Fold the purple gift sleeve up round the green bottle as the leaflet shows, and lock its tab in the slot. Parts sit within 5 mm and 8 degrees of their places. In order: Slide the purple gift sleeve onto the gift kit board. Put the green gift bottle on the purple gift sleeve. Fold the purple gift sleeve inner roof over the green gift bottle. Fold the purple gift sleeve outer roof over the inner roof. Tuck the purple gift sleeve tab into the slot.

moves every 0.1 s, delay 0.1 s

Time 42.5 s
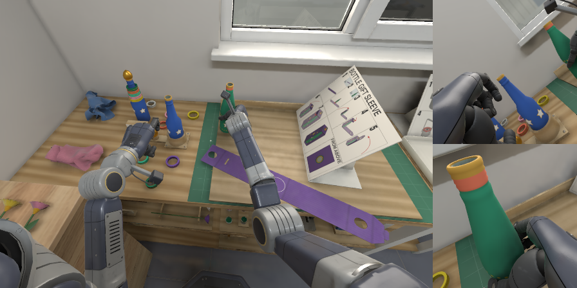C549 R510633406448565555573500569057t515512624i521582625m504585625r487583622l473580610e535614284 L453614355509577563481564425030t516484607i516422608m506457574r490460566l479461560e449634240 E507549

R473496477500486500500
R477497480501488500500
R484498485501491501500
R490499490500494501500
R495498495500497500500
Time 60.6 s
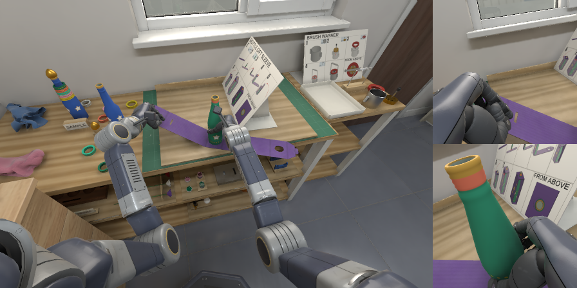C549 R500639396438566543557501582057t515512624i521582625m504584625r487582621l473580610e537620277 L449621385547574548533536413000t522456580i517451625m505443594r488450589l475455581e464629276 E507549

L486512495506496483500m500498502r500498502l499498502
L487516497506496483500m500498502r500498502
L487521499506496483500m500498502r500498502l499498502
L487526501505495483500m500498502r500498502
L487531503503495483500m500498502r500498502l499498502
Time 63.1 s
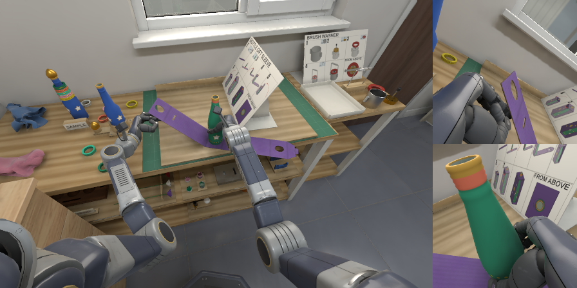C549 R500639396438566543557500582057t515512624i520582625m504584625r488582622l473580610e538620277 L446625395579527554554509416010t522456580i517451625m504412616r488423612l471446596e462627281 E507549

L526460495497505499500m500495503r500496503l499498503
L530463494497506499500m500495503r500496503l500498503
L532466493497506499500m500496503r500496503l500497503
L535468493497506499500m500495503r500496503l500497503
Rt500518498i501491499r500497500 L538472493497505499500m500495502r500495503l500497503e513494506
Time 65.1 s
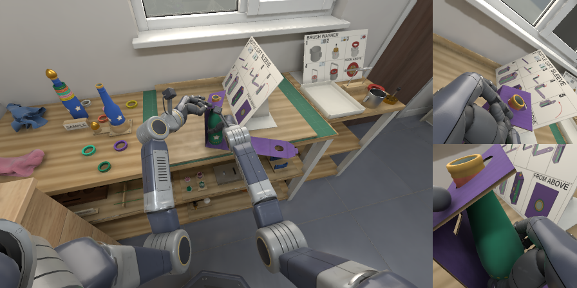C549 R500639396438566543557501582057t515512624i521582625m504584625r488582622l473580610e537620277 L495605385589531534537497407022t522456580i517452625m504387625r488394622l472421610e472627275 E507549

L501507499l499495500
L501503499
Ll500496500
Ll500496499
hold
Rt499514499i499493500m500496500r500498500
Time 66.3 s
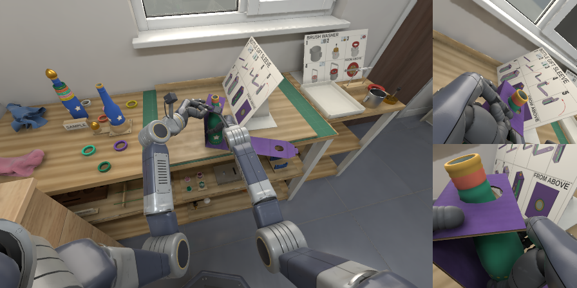C549 R500640396438566543557501582063t515509624i521585625m504587626r488585622l473583610e537620277 L495607385589531534537497407022t522456580i517452625m504387625r488394622l471412609e471627274 E507549

Rm500504500
hold
Rt500497500
Rt500497500
L500499499
L499499500
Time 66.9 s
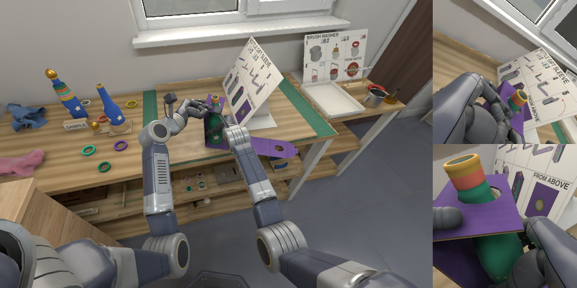C549 R500639396438566543557501582075t514502624i521591625m504592626r488592622l473593608e537620277 L495607385589531534537497407022t522456580i517452625m504387625r488394622l471412609e471627274 E507549

R500499499t501498500
R502498498 L499500499
R507495495
R512493491t501500500
R517491487t500501500
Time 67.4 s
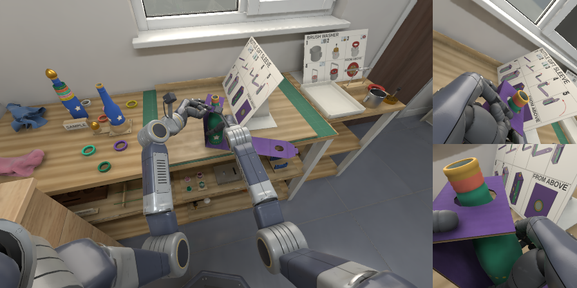C549 R502638395438566543557501582077t515500624i521591625m504592626r488592622l473593608e539622275 L495607385589531534537497407022t522456580i517452625m504387625r488394622l471412609e471627274 E507549

R521488486
R522488486t500501500
R519490486
R514492489
R509494493
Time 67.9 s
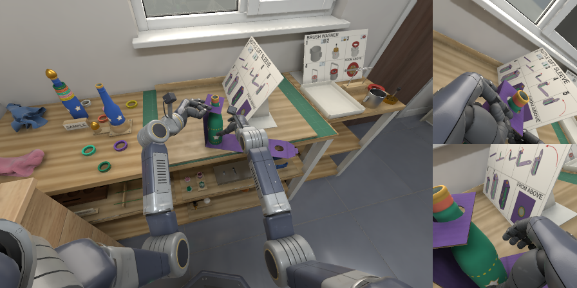C549 R512633387438566543557501582075t515501624i521591625m504592626r488592622l473593608e543626270 L495607385589531534537497407022t522456580i517451625m504387625r488394622l471412609e471627274 E507549

R504497496
R501499499
hold
hold
Rl500499500
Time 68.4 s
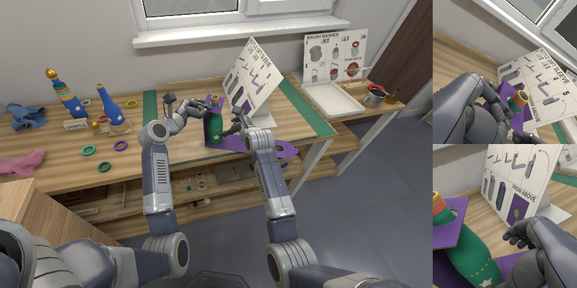C549 R514632386438566543557501582075t515501624i521591625m504592626r488592622l473593608e543626269 L495607385589531534537497407022t522456580i517452625m504387625r488394622l471412609e471627274 E507549

Rt499499500i499503500m500494499r500499500
Rt500495500i498507500m500477491r500484497l501493502
Rt500490499i496511499m501457470r501461482l503473500
Rt500488499i495511499m502460455r502452459l507449480
Rr502468453l506455457
Rr502487468l503478454
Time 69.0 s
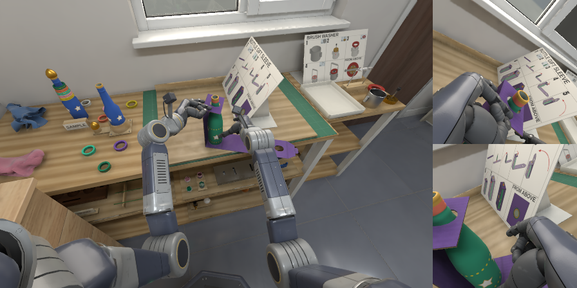C549 R514632386438566543557501582071t515489623i516606624m506544583r489542583l479541588e543626269 L495607385589531534537497407022t522456580i517452625m504387625r488394622l471412609e471627274 E507549

Rm500498493r501498488
Rm500500495r500500497l500501493
Rr500500495l500501497
Rr500501496
Rr500500498l500500498
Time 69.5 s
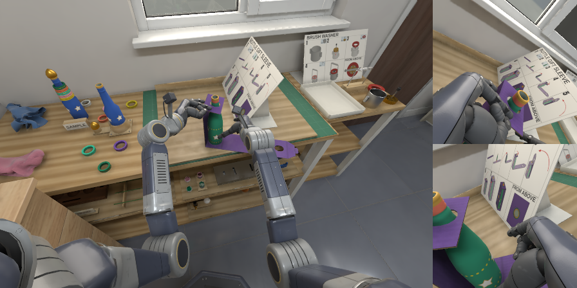C549 R514632386438566543557501582071t515488623i515604624m506543574r490540567l479539560e543626269 L495607385589531534537497407022t522456580i517452625m504387625r488394622l471412609e471627274 E507549

Rr500500499
R501499498t500506502i500497501
R504499497500499499500t500515501i500489501
R509499495499498496500t500515500i500488501
R518499491497497493500i500489497
R526500488496495490500t500507494i500489489
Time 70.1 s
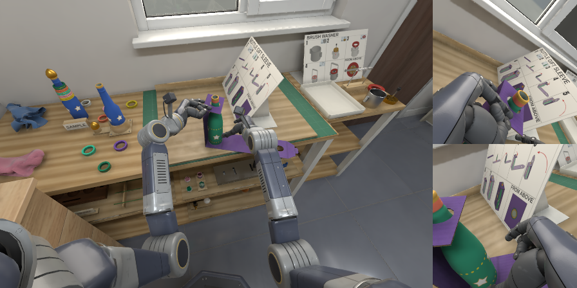C549 R518632384441570540555499583049t515503624i515591625m506543574r490540567l479539559e545626269 L495607385589531534537497407022t522456580i517452625m504387625r488394622l471412609e471627274 E507549

R530501487495493488500t501510487i501487483
R533502487494493486500t501511484
R533504488494493486500t500504491
R533506489495493486500t499501497i499501500
R532509491494493486500t500503499i500497499m500500499r500500499l500501499
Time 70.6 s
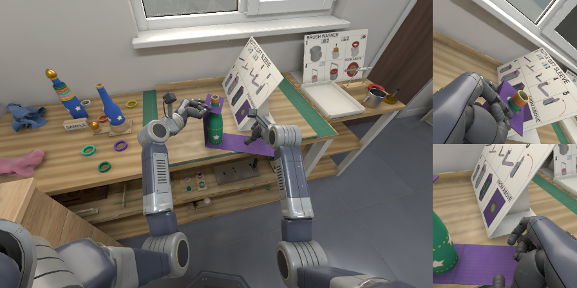C549 R537634377457587525543495590032t516514609i516578608m506543574r490540567l479539559e550627270 L495607385589531534537497407022t522456580i517452625m504387625r488394622l471412609e471627274 E507549

R532511493494493486500t500500501i500499500m501500500l500501500
R531513495494493486500t500504500i501496498m500500499r500500498l500500499
R531515496494493486500t500500498i500501500m500500501r500500501l500500501
R530516497495493486500r500500501
R530518498495493486500r500500501
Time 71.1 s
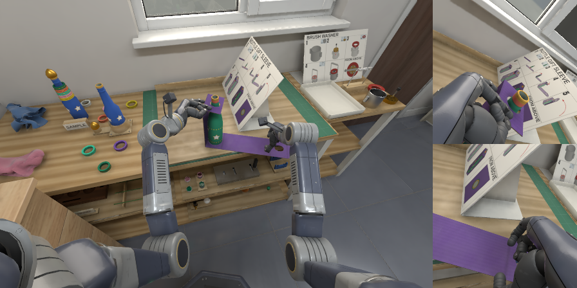C549 R555643374479597510529497596028t516517608i516577608m506543574r490540566l478539559e555625272 L494607385589531534537497407022t522456580i517452625m504387625r488394622l471412609e471627274 E507549

R528519500495493486500i500501500
R525519502495494487500
R519515502496496491500
R513510501498497494500
R506505499499498496500
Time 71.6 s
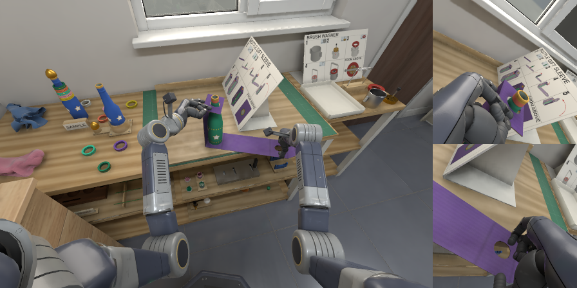C549 R568652374498600500519500598029t516516607i516578608m506543575r490540566l478539560e558624274 L494607385589531534537497407022t522456580i517452625m504387625r488394622l471412609e471627274 E507549

R502501499
hold
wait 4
R499499500
hold
R499499499
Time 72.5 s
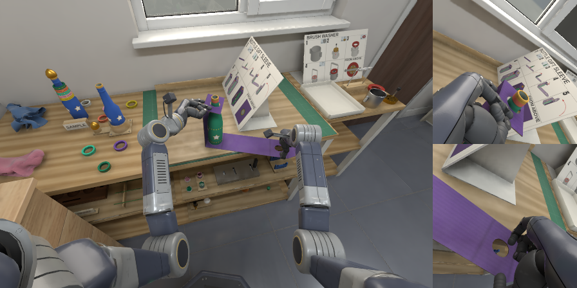C549 R568653375500600500518500598029t516516607i516578608m506543575r490540566l478539560e559624274 L494607385589531534537497407022t522456580i517452625m504387625r488394622l471412609e471627274 E507549

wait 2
R500502499
R500505499
R500509499
R500512499
R500513499
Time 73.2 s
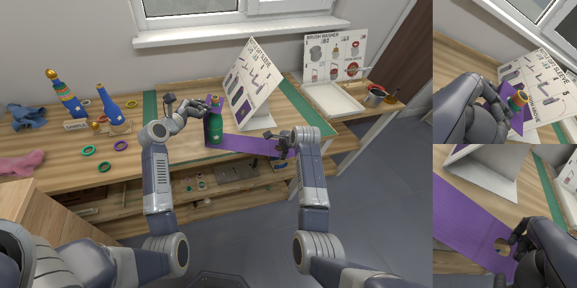C549 R568656374500600500518500598029t516516607i516578608m506543575r490540566l478539560e558625273 L494607385589531534537497407022t522456580i517452625m504387625r488394622l471412609e471627274 E507549

R500513499
R500510499
R500507499
R500505499
R500503500
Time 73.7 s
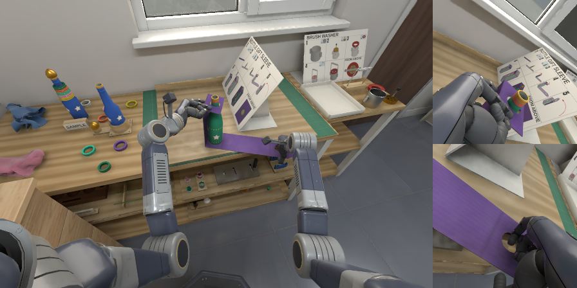C549 R568662374500600500518500598029t516516607i516578608m506543575r490540566l478539560e558625272 L494607385589531534537497407022t522456580i517452625m504387625r488394622l471412609e471627274 E507549

hold
hold
hold
Rt501505500i501495500
hold
Ri501495500
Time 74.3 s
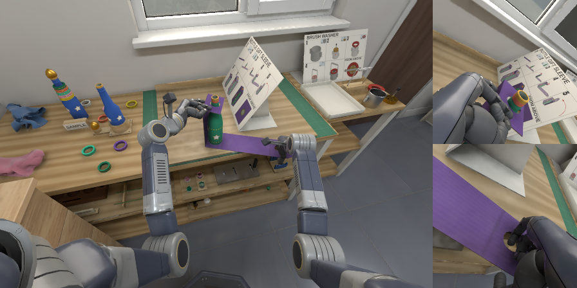C549 R568662375500600500518500598024t516519607i517574608m506543575r490540566l478539560e558625272 L494607385589531534537497407022t522456580i517452625m504387625r488394622l471412609e471627274 E507549

Rt500503500i500495500
Ri500495500
Rt500502499i500495500
Ri500497500
Ri500498499m500500499r500500499
Rt501504499i501496498m500500497r500500497l501500498
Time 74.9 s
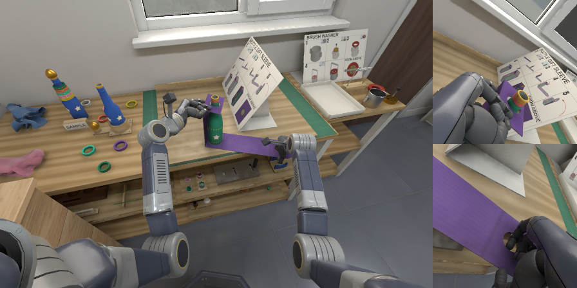C549 R568662375500600500518500598019t517522606i517568608m506543574r490540566l478539560e558625272 L494607385589531534537497407022t522456580i517452625m504387625r488394622l471412609e471627274 E507549

Rt500506498i501494497
Ri501494497m500500497r500500497l501500497
R499500499t500507499i501492498m500500497r500500497
Rt500503500i500496500m500500497r500500497l501500498
Rm500500497r500500497l500500498
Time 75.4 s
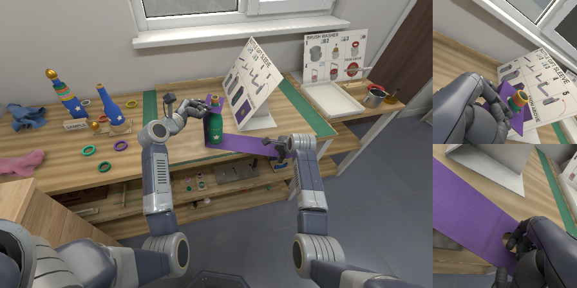C549 R568662375500600500518500598016t517524606i517567607m506543569r490540562l479539556e558625272 L494607385589531534537497407022t522456580i517452625m504387625r488394622l471412609e471627274 E507549

Rm500500497r500501498
R500501499
R500499499l500501499
R499494499500500499500
R499488499500500497500i501496498
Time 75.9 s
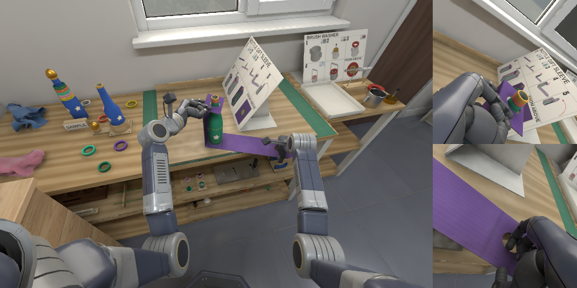C549 R568661374500600500518500598016t517525607i517567608m506543567r490541560l479540554e558625272 L494607385589531534537497407022t522456580i517452625m504387625r488394622l471412609e471627274 E507549

R498480500499500495500m500501500r499501499
R497473500499500494500
R494467500499500492500l500500499
R490462501498500491500
R486457502498500490500m500500499
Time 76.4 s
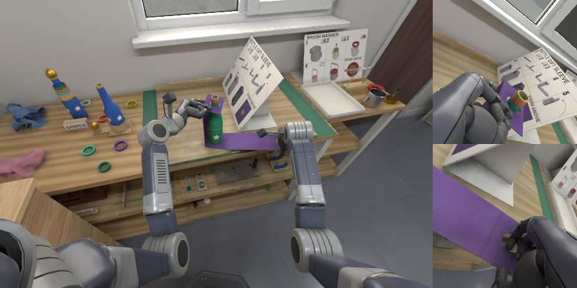C549 R566646375513599498519500598016t517525607i517567608m506544567r490542559l478540553e557622277 L494607385589531534537497407022t522456580i517451625m504387625r488394622l471412609e471627274 E507549

R482455502498500488500
R478456503497500488500
R475458504497500489500
R472460504498500489500
R469463505498500488500
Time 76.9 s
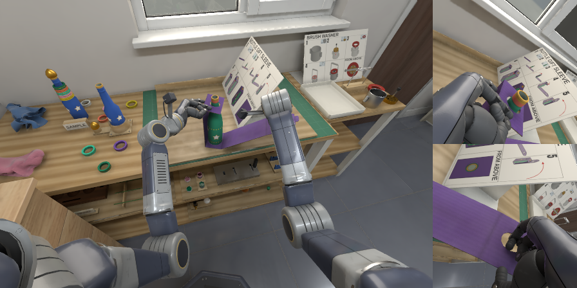C549 R555622377535593493519500598016t517525607i517568608m506544566r490542559l478540553e551612289 L495607385589531534537497407022t522456580i517452625m504387625r488394622l471412609e471627274 E507549

R466466506498499488500
R463468506498499489500
R460472506498500489500
R458475506498500488500
R458479507498500489500
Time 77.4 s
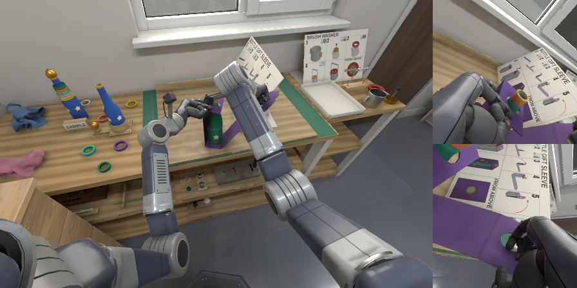C549 R535606381556582489519500598016t517525607i517568608m506544566r490542559l478540553e538595300 L495607385589531534537497407022t522456580i517452625m504387625r488394622l471412609e471627274 E507549

R459483507499500490500
R466488505499499492500
R476492502499499494500
R487495501
R495498500501500499500
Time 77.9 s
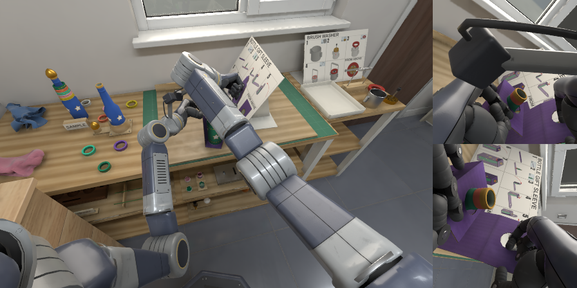C549 R519600384567573487519500598016t517525607i517568608m506544566r490542559l478540553e525579302 L495607385589531534537497407022t522456580i517452625m504387625r488394622l471412609e471627274 E507549

R500499499
hold
L501499499
hold
hold
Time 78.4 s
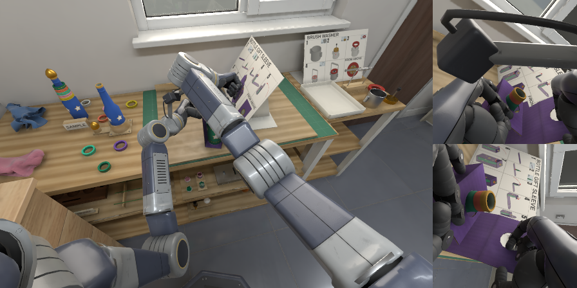C549 R519600384567573487519500598016t517525607i517568608m506544566r490542559l478540553e524578302 L495607385589531534537497407022t522456580i517452625m504387625r488394622l471412609e471627274 E507549

R501499498
hold
hold
Rt499501499i500496499
Rt500501500i500499500
Rt500499500i500501500
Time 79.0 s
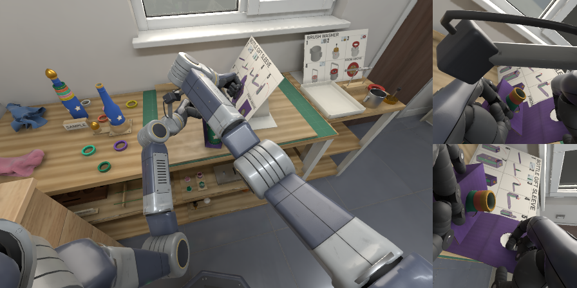C549 R519600384567573487519500598017t517524607i517568608m506544566r490542559l478540553e524579302 L495607385589531534537497407022t522456580i517452625m504387625r488394622l471412609e471627274 E507549

Rt500498500i500503500
Rt500496500i500505500m500500501r500500501l500500501
Rt499492500i499509499m500499504r500498503l501499502
Rm500500506r500499505l501498503
Rm500500506r500499505l501498503
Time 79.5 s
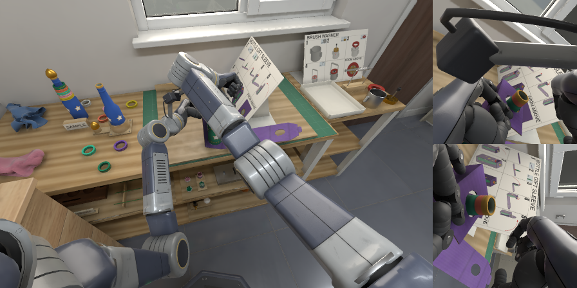C549 R519600384567573488519500598026t516518607i517575608m506544568r490541561l478540555e524579302 L495607385589531534537497407022t522456580i517452625m504387625r488394622l471412609e471627274 E507549

Rm500500504r500501503
Rm500500503r500500502l500500502
Rr500500502
Rm500500501
Rl501501501
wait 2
Rt500500501i500501503m500500501l500500501
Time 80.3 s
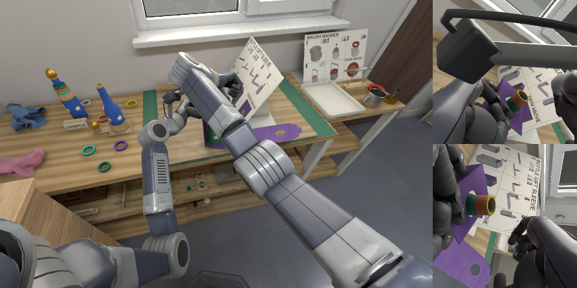C549 R519600384567573488519500598030t516516607i516578607m506544574r490540566l479539559e524579302 L495607385589531534537497407022t522456580i517452625m504387625r488394622l471412609e471627274 E507549

Rt501496508i500507511m499501512r500499505l500499502
Rt502487515i501517517m499509532r499501525l501498514
Rt498478514i503521513m498537546r497527550l499510538
Rt498478508i505515506m499559537r497554549l493542546
Rt499486502i502506501m499552518r499563527l491562529
Rt500494500i502504499m500528502r500536506l495550506
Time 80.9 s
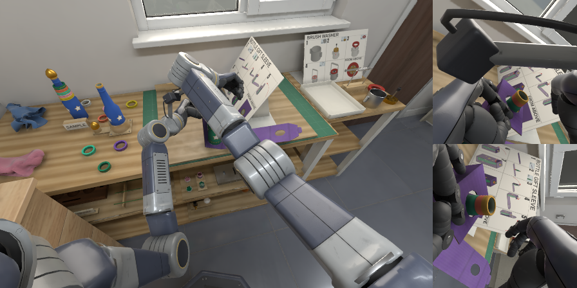C549 R519600384567573488519500598089t515492624i520602625m504589626r487577622l475562607e524579302 L495607385589531534537497407022t522456580i517452625m504387625r488394622l471412609e471627274 E507549

Rt500498499m500510499r501517498l499527493
Ri501503499r500507499l501511495
Rr500506499l500506497
Rt500499500l500502499
hold
